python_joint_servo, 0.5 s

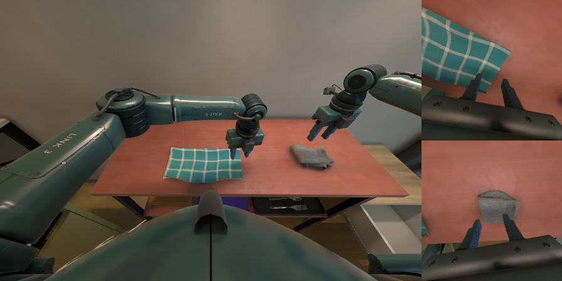R joints 89 67 -89 94 89 -90 17, 468 -391 903, 1 -1 -100, 17 -99 1, 48. L joints 85 -5 -96 74 -94 84 -90, 430 -109 843, 2 1 -100, 17 -98 0, 44. Torso joints 339. Base. Head 0 47. Camera 109 0 1267, 68 0 -73, 0 -100 0
right.servo_j([1.547, 1.169, -1.550, 1.637, 1.552, -1.567, 0.299])
right.gripper.move(0.048)
left.servo_j([1.484, -0.094, -1.673, 1.296, -1.647, 1.461, -1.567])
left.gripper.move(0.044)
torso.move(0.339)
base.move(0.000, 0.000, 0.000)
head.move(0.000, 0.822)

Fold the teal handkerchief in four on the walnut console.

right.servo_j([1.547, 1.170, -1.551, 1.639, 1.548, -1.566, 0.297])
left.servo_j([1.468, -0.101, -1.685, 1.274, -1.654, 1.447, -1.628])
